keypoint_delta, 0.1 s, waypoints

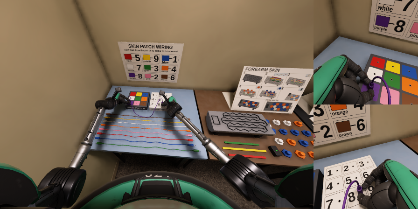R 48 560 476, -50 77 39, 64 2 77, 4, tips 15 34 124, 16 59 125, 7 45 63, -10 43 56, -22 42 51. L -203 557 496, 56 77 30, 51 -4 -86, 5, tips 16 -33 124, 17 -60 126, 7 -45 63, -10 -43 56, -22 -42 51. Base. Head 0 49. Camera 617, 0 77 64, 100 0 0

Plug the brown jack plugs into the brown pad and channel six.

R510480500497500497503500503t500498500i500503500m500501503r500497503l500499501 L495485495502500496498500504t500502500i499497499m500501504r500501502l500501501 B500500500 E499496
